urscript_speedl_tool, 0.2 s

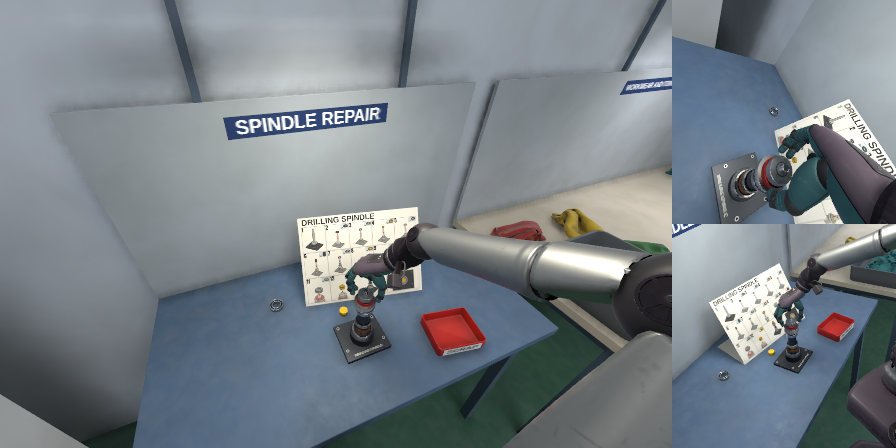R 78 558 465, 1 100 -1, -88 1 48, 52, tips 15 14 124, 24 80 125, 6 80 125, -10 41 66, -21 39 59. Base. Camera 765, 0 58 81, 100 0 0

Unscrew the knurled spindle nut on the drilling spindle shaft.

speedl(in_tool([-0.002, -0.002, 0.005, 0.01, 0.00, 1.79]), a=5)
rq_move(118)
set_thumb([0.000, 0.000, 0.000])
set_index([0.000, 0.000, 0.000])
set_middle([0.000, 0.000, 0.000])
set_ring([0.000, 0.000, 0.000])
set_little([0.000, 0.000, 0.000])
set_base([0.000, 0.000, 0.00])
